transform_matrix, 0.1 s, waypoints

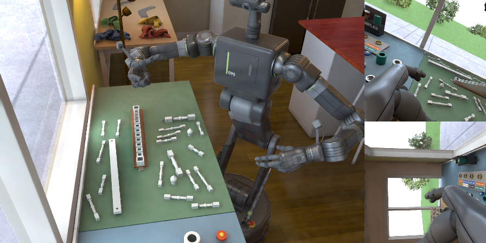R 538 -122 1370, 7 87 50, 93 13 -35, 96, tips 15 -12 123, 23 106 124, 6 106 125, -10 40 67, -21 39 60. L 367 298 1076, -22 -84 -50, -97 25 0, 96, tips 15 12 123, 23 -106 124, 6 -106 125, -10 -40 66, -22 -39 60. Base. Camera 1284 580 1893, -64 -48 -59, -60 80 0
right matrix: 0.370 0.927 0.068 0.538 -0.484 0.130 0.866 -0.122 0.793 -0.353 0.496 1.370; gripper: 0.096; thumb: 0.015 -0.012 0.123; index: 0.023 0.106 0.124; middle: 0.006 0.106 0.125; ring: -0.010 0.040 0.067; little: -0.021 0.039 0.060
left matrix: -0.128 -0.967 -0.219 0.367 -0.485 0.254 -0.837 0.298 0.865 -0.001 -0.501 1.076; gripper: 0.096; thumb: 0.015 0.012 0.123; index: 0.023 -0.106 0.124; middle: 0.006 -0.106 0.125; ring: -0.010 -0.040 0.066; little: -0.022 -0.039 0.060
base: 0.000 0.000 0.000

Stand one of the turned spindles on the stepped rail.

right matrix: 0.360 0.849 0.386 0.567 -0.930 0.290 0.227 -0.259 0.080 -0.441 0.894 1.372; middle: 0.005 0.106 0.125
left matrix: -0.122 -0.968 -0.219 0.367 -0.488 0.251 -0.836 0.298 0.864 0.005 -0.503 1.076; little: -0.021 -0.039 0.059
base: 0.000 0.000 0.001
